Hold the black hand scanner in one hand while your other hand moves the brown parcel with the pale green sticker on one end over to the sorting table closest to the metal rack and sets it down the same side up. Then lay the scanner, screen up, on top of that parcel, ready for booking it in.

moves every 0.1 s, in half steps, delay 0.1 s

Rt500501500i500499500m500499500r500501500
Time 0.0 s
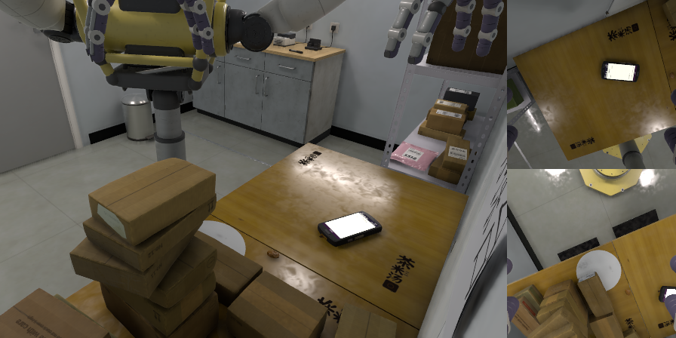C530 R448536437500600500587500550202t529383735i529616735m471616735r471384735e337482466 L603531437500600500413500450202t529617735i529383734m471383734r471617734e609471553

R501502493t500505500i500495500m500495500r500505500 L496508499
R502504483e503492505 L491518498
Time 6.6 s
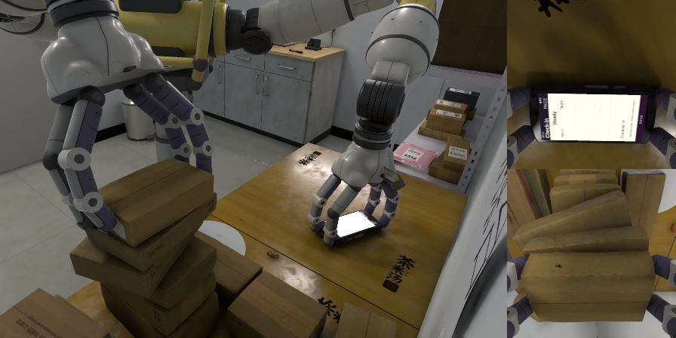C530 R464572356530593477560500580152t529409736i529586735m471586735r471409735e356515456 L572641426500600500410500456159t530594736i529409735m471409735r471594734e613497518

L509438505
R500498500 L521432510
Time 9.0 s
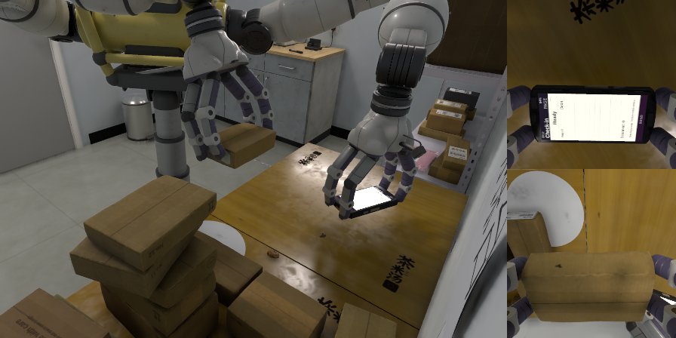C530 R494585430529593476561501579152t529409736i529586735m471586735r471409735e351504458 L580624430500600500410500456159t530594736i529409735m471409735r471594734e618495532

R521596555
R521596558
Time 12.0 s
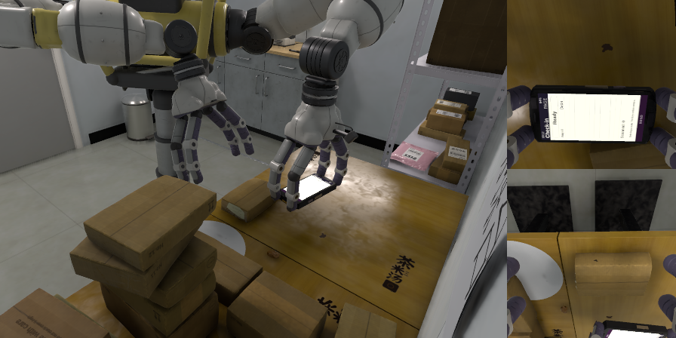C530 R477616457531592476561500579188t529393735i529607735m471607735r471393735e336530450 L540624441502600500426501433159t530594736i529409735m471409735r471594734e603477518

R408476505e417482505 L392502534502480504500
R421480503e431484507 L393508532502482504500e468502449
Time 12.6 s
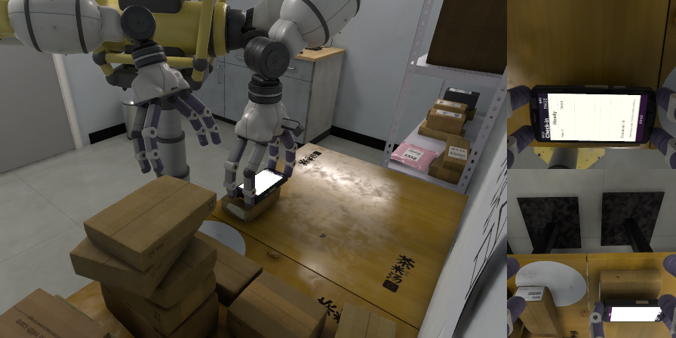C530 R455610458531592476561500580188t529393735i529607735m471607734r471393735e313527451 L512627450502600500440501420159t530594736i529409735m471409735r471594734e589473501

L486524504e523542488
R503500500 L496520502e517528493
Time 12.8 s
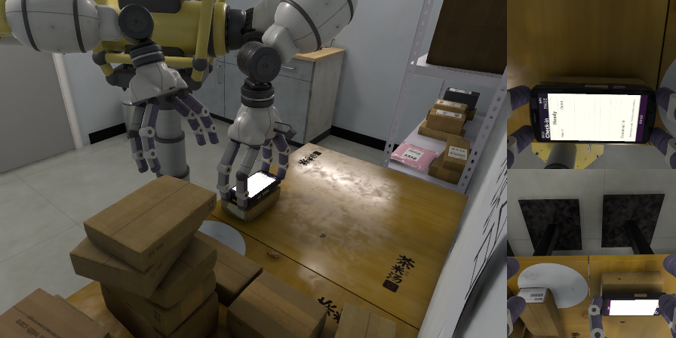C530 R453609458531592477561500579188t529393735i529607735m471607734r471393735e313526451 L507630451502600500440501420159t530594736i529409735m471409735r471594734e589477497

Le511516499
L500502500
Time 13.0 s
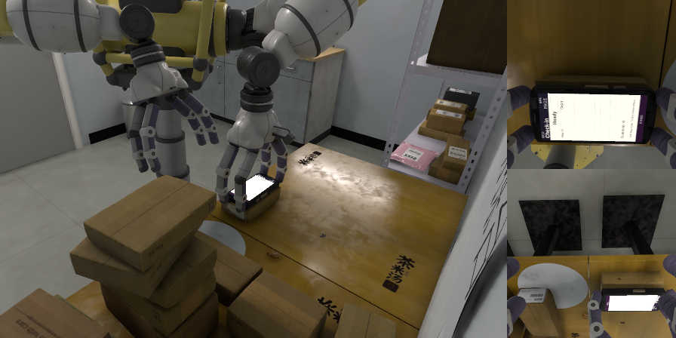C530 R453609458530593477561500579188t529393735i529607735m471607734r471393735e313526451 L506633451501600500440500420159t530594736i529409735m471409735r471594734e591480496

hold
hold
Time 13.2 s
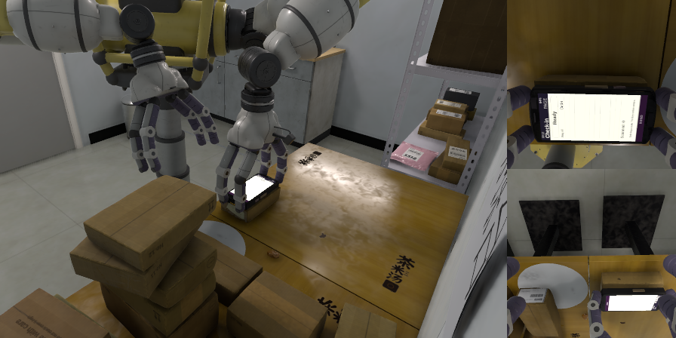C530 R453609458530593477561500579188t529393735i529607735m471607734r471393735e313526451 L506633451500600500439500420159t530594736i529409735m471409735r471594734e591481496

L500498500
hold
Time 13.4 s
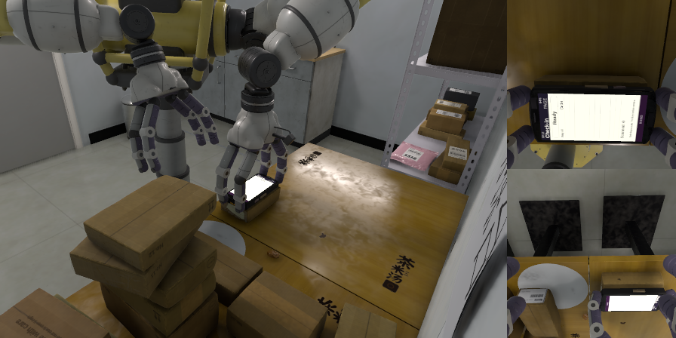C530 R453609458530593477561500579188t529393735i529607735m471607734r471393735e313526451 L506633451500600500439500420159t530594736i529409735m471409735r471594734e591481496

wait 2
L500502500t500494501i500512501m500512501r500483502
Lt500498500i500505500m500505500r500493501
Lt500501500i500499500m500499500r500501500
Lt500503500i500497500m500497500r500503500
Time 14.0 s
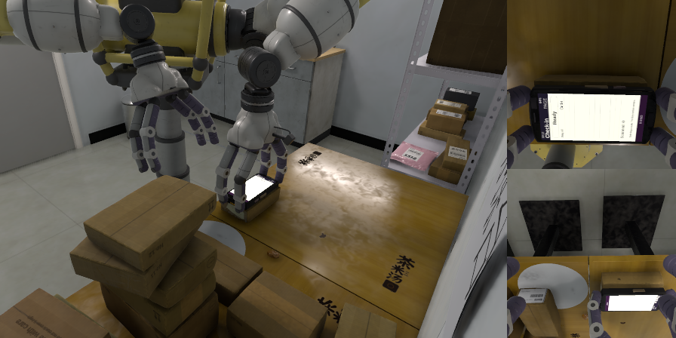C530 R453609458530593477561500579188t529393735i529607735m471607734r471393735e313526451 L506633451500600500439500420161t530595735i529408735m471408735r471595734e591481496

L500500500t500504500i500496500m500496500r500504500
hold
Lt500501500i500497500m500497500
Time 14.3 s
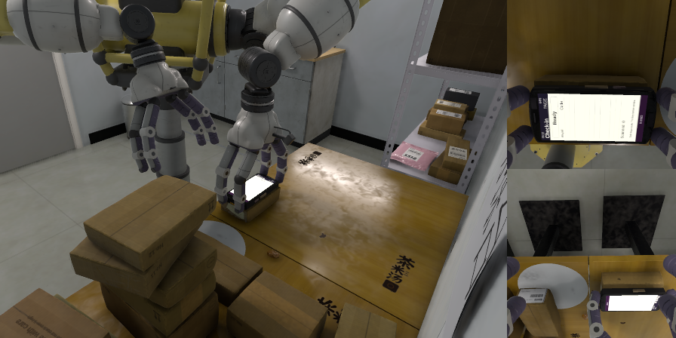C530 R453609458530593477561500579188t529393735i529607735m471607734r471393735e313526451 L506633451500600500439500420164t530597736i529407735m471406735r471597734e591481496

Li500497500
Lt500501499i500496500m500496500r500502500
L500492500t500512499i500487500m500487500r500512500
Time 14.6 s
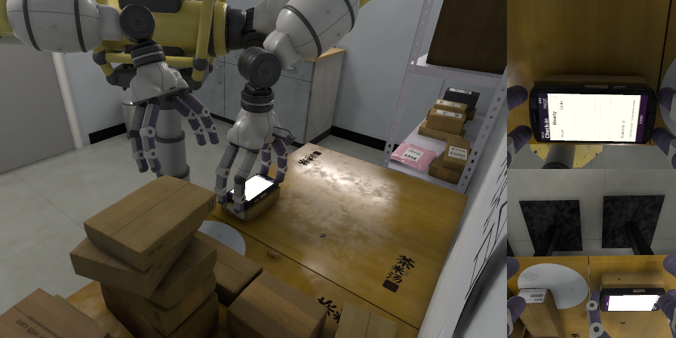C530 R453609458530593477561500579188t529393735i529607735m471607734r471393735e313526451 L506633451500600500439500420170t530599735i529403735m471403735r471598734e591481496

L501482498
L501466498
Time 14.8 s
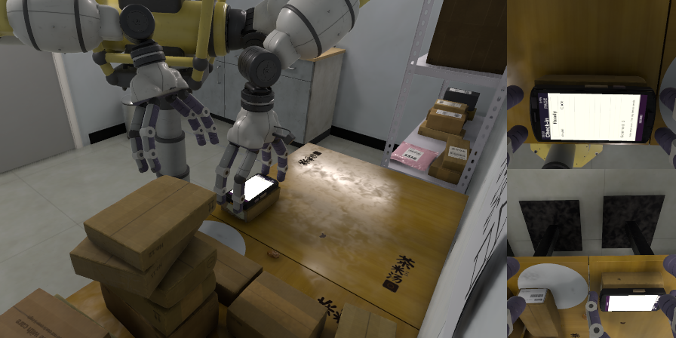C530 R453609458530593477561500579188t529393735i529607735m471607734r471393735e313526451 L506632451500600500439500420187t530607735i529394735m471394735r471607734e591481496

L502450501t500501500i500498500m500498500
L501432508
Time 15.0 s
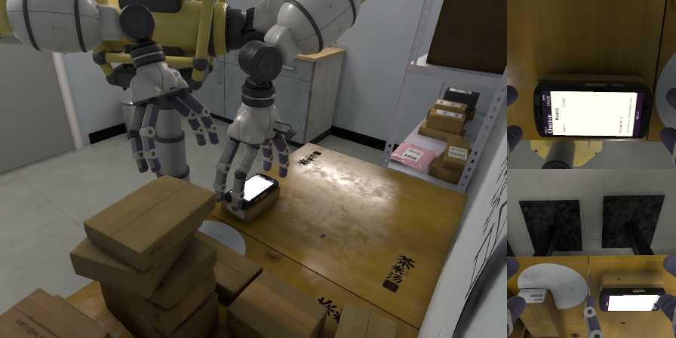C530 R453609458530593477561500579188t529393735i529607735m471607734r471393735e313526451 L506629451500600500439500420194t530610734i529390735m471390735r471610734e592480498

L504418517
L509416532
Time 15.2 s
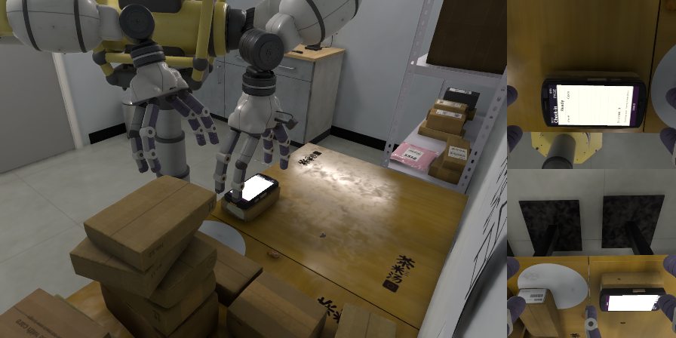C530 R453609458530593477561500579188t529393735i529607735m471607734r471393735e313526451 L506620452499600499439499420194t530610735i529390735m471390735r471610734e594477503

L513424546e533490566
L514434551e533498563
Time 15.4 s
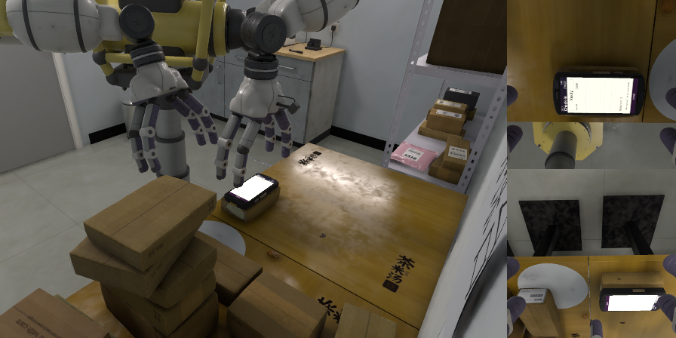C530 R453609458530593477561500579188t529393735i529607735m471607734r471393735e313526451 L507612456499600499439499420194t530610735i529390735m471390735r471610734e597475510

L514448549
L510466535
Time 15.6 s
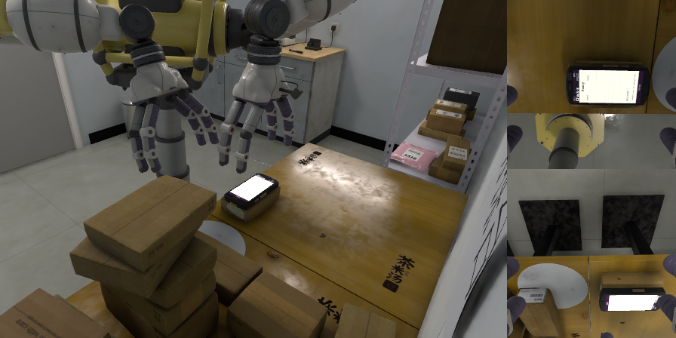C530 R453609458530593477561500579188t529393735i529607735m471607734r471393735e313526451 L508606460499600499439498420194t530610735i529390735m471390735r471610734e601475517

L508478525
L504488514
